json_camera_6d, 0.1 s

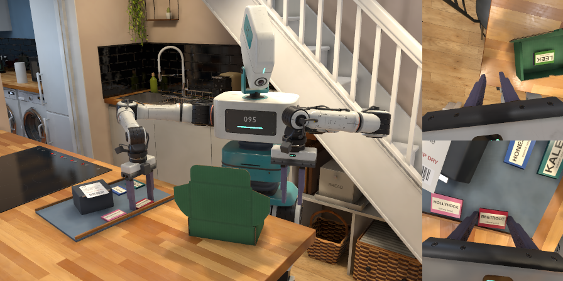R -257 229 1482, 2 95 30, 59 -26 76, 80. L 248 181 1227, 2 95 30, -95 -7 31, 36. Base. Camera 1608, -2 -95 -30
{"right": {"position": [-0.257, 0.229, 1.482], "rotation": [-0.803, -0.162, 0.573, 0.595, -0.258, 0.761], "gripper": 0.080}, "left": {"position": [0.248, 0.181, 1.227], "rotation": [-0.322, 0.291, -0.901, -0.946, -0.075, 0.314], "gripper": 0.036}, "base": [0.000, 0.000, 0.000]}

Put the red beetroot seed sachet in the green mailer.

{"right": {"position": [-0.256, 0.229, 1.482], "rotation": [-0.803, -0.162, 0.573, 0.595, -0.258, 0.761], "gripper": 0.070}, "left": {"position": [0.248, 0.181, 1.227], "rotation": [-0.322, 0.291, -0.901, -0.946, -0.075, 0.314], "gripper": 0.036}, "base": [0.000, 0.000, 0.000]}
